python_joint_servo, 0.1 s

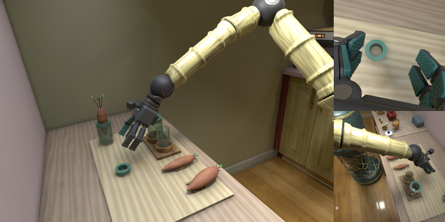R joints 148 32 22 107 129 19 9, 837 -204 126, 56 32 -76, 48 -88 -2, 83. Torso joints 478. Camera 536 457 532, 20 -90 -39, -98 -18 -7
arm.servo_j([2.584, 0.557, 0.389, 1.865, 2.256, 0.332, 0.151])
arm.gripper.move(0.083)
torso.move(0.478)

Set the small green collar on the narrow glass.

arm.servo_j([2.534, 0.539, 0.375, 1.895, 2.190, 0.152, 0.153])
arm.gripper.move(0.082)
